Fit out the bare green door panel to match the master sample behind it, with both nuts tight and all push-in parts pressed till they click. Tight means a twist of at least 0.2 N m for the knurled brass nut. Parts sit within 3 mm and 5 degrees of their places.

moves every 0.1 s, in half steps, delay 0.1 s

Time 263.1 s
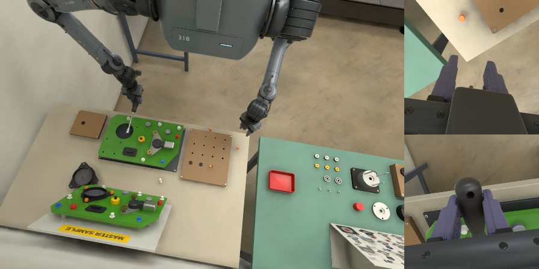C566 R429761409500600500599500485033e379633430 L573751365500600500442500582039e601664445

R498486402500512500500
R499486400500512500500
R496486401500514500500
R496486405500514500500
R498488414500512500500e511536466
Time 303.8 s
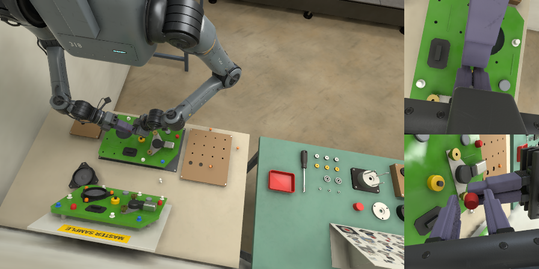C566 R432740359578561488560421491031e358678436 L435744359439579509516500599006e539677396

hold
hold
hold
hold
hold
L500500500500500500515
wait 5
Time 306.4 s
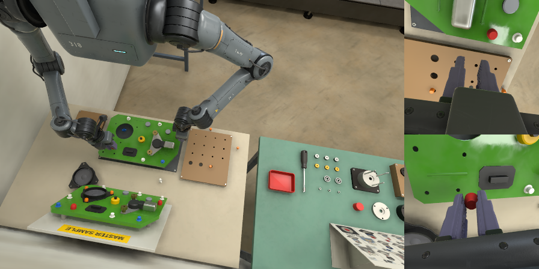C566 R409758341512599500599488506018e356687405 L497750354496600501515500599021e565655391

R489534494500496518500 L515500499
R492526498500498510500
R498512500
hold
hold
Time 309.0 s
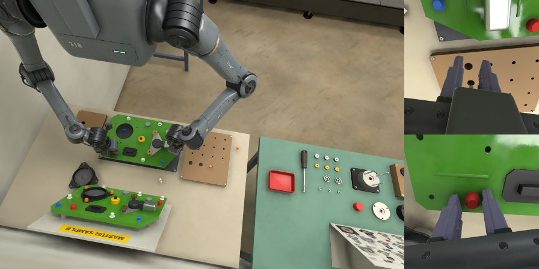C566 R406771340500600500600500509031e349686395 L488757336500600500547500588025e552670380

R502494500 L457526434500536500500
R502470500 L457524432500534500500
R502446500e533508527 L459524432500534500500
R502440500e550512533 L459526434500536500500
R500450500e560512535 L458530436500536500500
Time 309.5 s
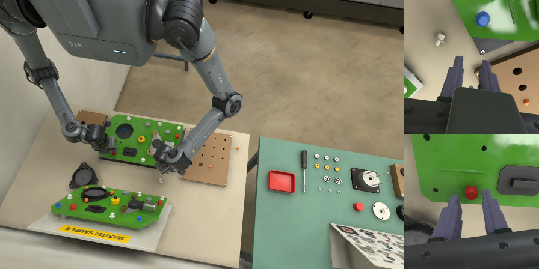C566 R406763340500600500600500509031e352687399 L477765317500600500574500567025e539678362

R500472502e544508524 L462538439500534502500
Re519502506 L468546448500532502500
L480546467498524500500
L492538488498512500500
L500522500
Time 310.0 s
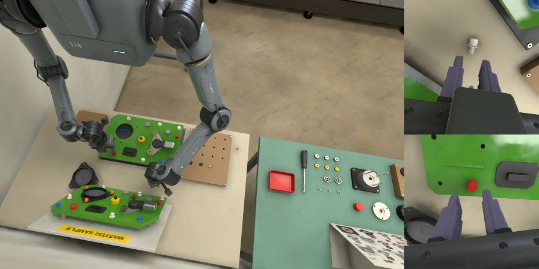C566 R406758340500600500600500509031e360689404 L469777304500600500590500543025e527679347

hold
L500500498
L500502500500500500500
hold
L500500500500502500500
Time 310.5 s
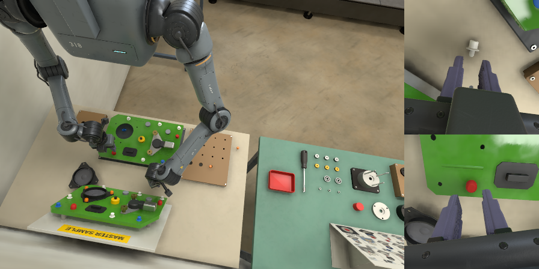C566 R406758340500600500600500509031e360689404 L469778304500600500590500543025e526679347

L498508500500504500500
L498518500500504498500
L498522502500504498500
L498522500
L500516500
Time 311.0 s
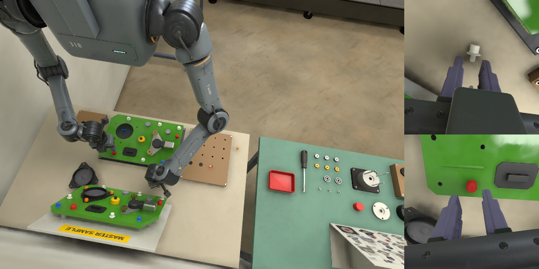C566 R406758340500600500600500509031e360689404 L468782304501600501592499540025e524680346

L500510502
L500506502
hold
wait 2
R500500500500500500497 L500500500500500500475
hold
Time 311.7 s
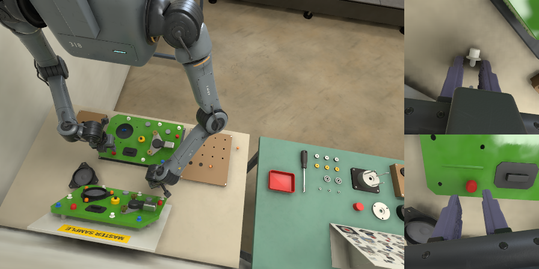C566 R406758340500600500600500509031e360689404 L468784304501600500592499540025e524680346

hold
hold
hold
hold
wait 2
L500486502502496502500
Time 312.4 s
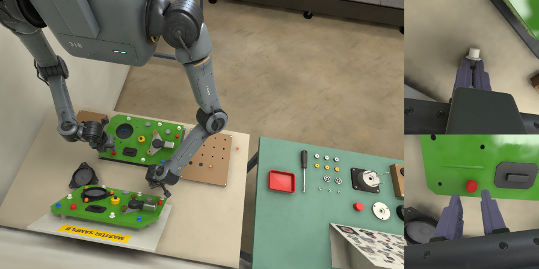C566 R406758340500600500600500509028e360689404 L468784304501600500592499540006e524680345

L497460505505492507500
L490444516508486510500
L481444533511478515500
R505496505500502492500 L474452548515474517500
R515488515501504478500 L470460555517474518500
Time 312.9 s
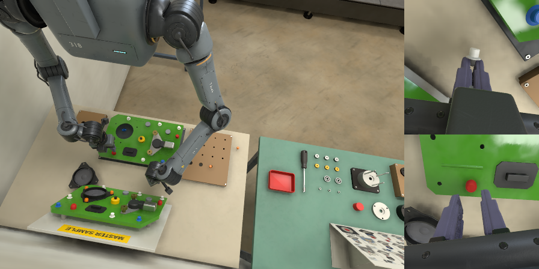C566 R406758340501600500600499509028e360689405 L465772309491599506585505553006e528681352

R517480524498506469500 L465464558516472520500
R521478525497508465500 L464468562514472519500e507510553
R519478525499508465500 L464470562514474519500
R522476523499506465500 L463470560514474519500
R522476523498506463500 L465470558514472519500
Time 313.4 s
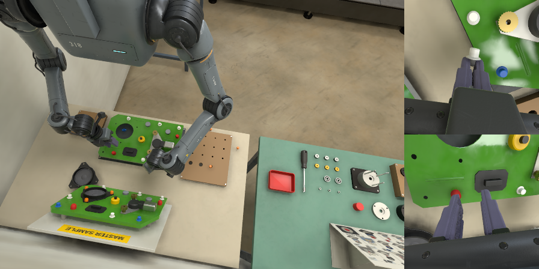C566 R411753346528596498596472503028e357686414 L456763324472595514569509572006e530682363

R519476525498508463500 L465470560514472519500
R519476525499508465500 L465470560514474519500
R520476523499508465500 L465468558515474517500
R520474523497508465500 L465468558514474519500
R519474525497506465500e508486539 L463468560514472519500
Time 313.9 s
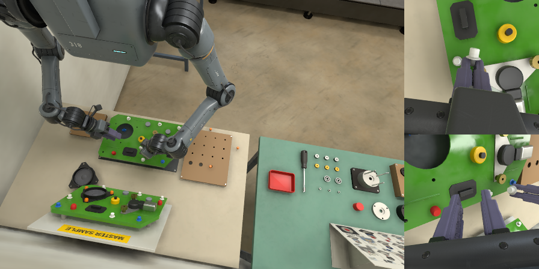C566 R418745353561579494579439497028e354681429 L445753342450585517544508590006e534682382

R521474525500506463500e498484530 L465470558514472519500
R520474523500508463500e479480524 L466468554514474519500e499484580
R516474522499508465500e482482525 L469470549513476517500
R516474522499506467500 L475478542509480514500
R513480515497506475500 L484486525506486509500
